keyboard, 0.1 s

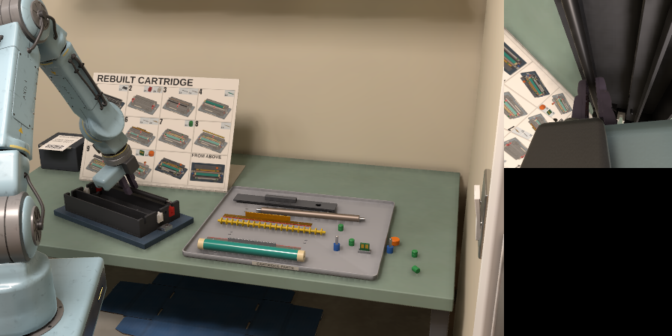R -302 672 1575, 23 93 30, -56 37 -74, 11. Base. Camera 1529, -1 37 93, 100 2 0

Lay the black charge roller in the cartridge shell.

> f1 x4
